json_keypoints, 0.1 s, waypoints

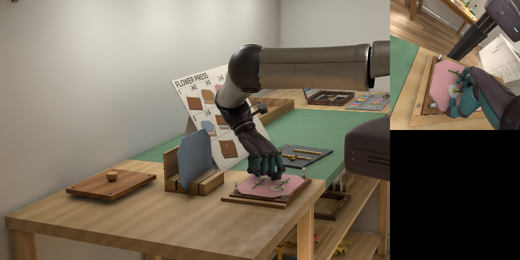R 526 -62 19, 0 -1 -100, -100 4 -1, 25, tips 16 19 107, 16 75 108, 6 44 73, -10 41 64, -22 41 57. Base. Camera -477 1111 505, 72 -66 -22, -68 -73 -4
{"arm": {"points": [525.0, -60.9, 139.4, 548.2, -62.6, 19.5, 503.0, -60.8, 19.3], "thumb": [16.5, 18.9, 106.7], "index": [16.3, 74.6, 107.5], "middle": [6.0, 43.7, 73.5], "ring": [-10.1, 40.9, 63.7], "little": [-22.1, 40.7, 57.3]}, "base": [0.0, 0.0, 0.000]}

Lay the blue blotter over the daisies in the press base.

{"arm": {"points": [525.9, -60.2, 141.8, 549.6, -62.2, 21.8, 501.7, -60.6, 21.8], "thumb": [16.5, 15.9, 106.7], "index": [16.3, 77.6, 107.5], "middle": [6.0, 43.8, 73.3], "ring": [-10.1, 40.9, 65.7], "little": [-21.1, 39.7, 58.9]}, "base": [0.1, 0.4, 0.000]}
